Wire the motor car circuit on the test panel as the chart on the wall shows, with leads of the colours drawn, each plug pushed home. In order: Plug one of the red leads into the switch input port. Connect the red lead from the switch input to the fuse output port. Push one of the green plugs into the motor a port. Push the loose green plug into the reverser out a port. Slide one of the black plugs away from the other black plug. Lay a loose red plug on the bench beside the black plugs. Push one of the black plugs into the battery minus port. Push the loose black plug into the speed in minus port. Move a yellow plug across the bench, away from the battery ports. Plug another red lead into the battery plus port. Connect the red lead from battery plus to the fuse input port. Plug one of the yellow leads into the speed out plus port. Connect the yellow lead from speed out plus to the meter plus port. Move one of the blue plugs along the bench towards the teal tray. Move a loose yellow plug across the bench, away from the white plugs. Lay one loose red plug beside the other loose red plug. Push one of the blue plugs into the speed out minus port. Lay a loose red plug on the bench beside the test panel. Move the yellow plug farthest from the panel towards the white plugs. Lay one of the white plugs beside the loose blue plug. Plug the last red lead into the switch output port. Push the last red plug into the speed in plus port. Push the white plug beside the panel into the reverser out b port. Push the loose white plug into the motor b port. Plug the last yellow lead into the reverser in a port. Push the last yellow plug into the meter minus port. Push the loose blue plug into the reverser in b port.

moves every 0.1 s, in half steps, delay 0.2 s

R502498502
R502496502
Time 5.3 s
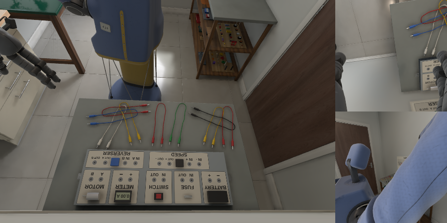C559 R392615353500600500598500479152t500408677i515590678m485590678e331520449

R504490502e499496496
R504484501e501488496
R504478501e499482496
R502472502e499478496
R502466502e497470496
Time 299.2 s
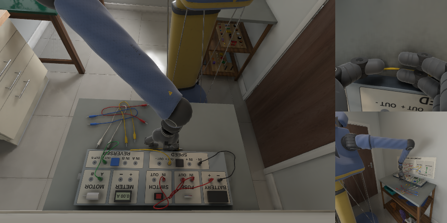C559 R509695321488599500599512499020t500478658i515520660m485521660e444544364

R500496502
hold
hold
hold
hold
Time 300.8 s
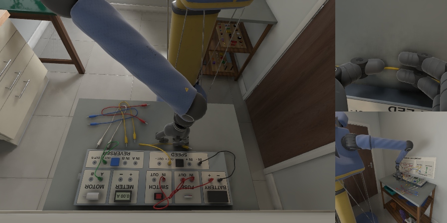C559 R522696329488599500599512498020t500478658i515520660m485520660e450546360

R508494529
R503488510
R502476502
R502464502
R502448502m500499500
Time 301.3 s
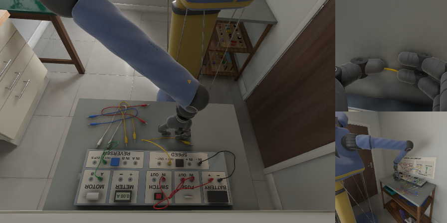C559 R524695336488599500599512499020t500478659i515520660m485521660e449547361

R502434500
R502426502e485456504
R502426502
R502454502
R502484502
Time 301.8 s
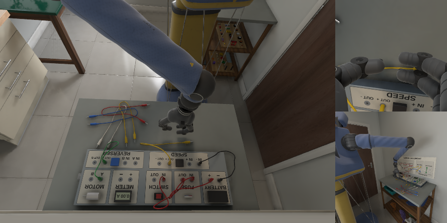C559 R524678336488599499599512499020t500478659i515520660m485520660e445538362

hold
hold
R522506485500496500500
R542514469500490500500
R552522460500484500500
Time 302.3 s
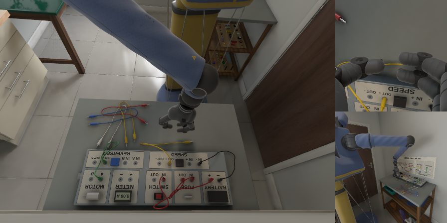C559 R524675335488599500599512500020t500478659i515520660m485520660e445535362

R549528462500482500500
R533536476498488500500e541518481
R515538490498494500500e526518489
R502522500498496500500e506518499
hold
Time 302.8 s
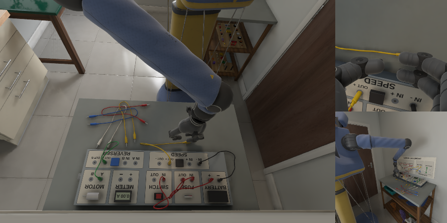C559 R535684326488599499599512512020t500478659i515520660m485520660e458539355

hold
hold
R502512500
R502526500
R502532502
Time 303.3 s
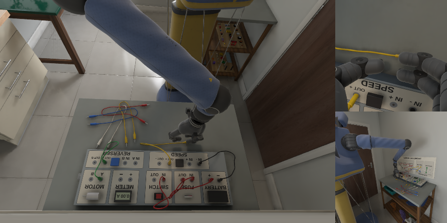C559 R535685326488599498598512513020t500478659i515520660m485520660e459541355

R502528502
R500516502
hold
R502496502
hold
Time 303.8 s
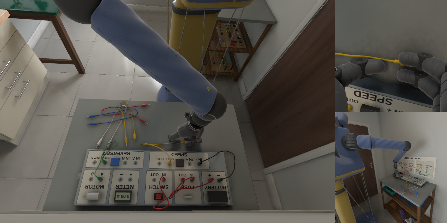C559 R535693326488599498598512513020t500478659i515520660m485520660e461546355

R502498502
R502502502
R502506502
R502506502
R502506502
R501508504
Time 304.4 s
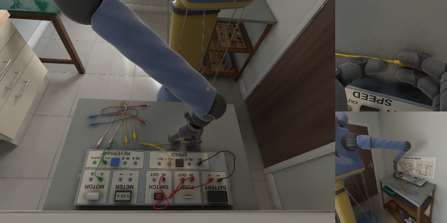C559 R535694326488599498598512513020t500478659i515520660m485520660e461547355

R501508504
R502508502
R502508502
R500496502
Rm500502501
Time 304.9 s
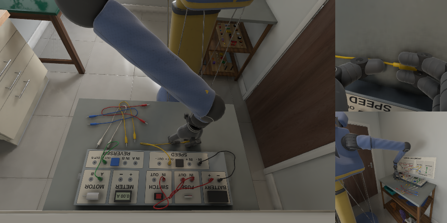C559 R536696326488599498598512513020t500478659i515520660m485520660e461548355

Ri500501501
hold
hold
Rm500501501
R501496508
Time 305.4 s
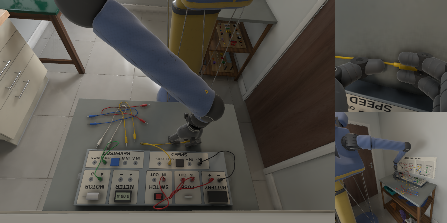C559 R535696326488599498598512513020t500478659i515520660m485520660e461548355

R501496522500496500500
R500498534502492500500
R497498540500490502500
R498496534500492502500
R500492518
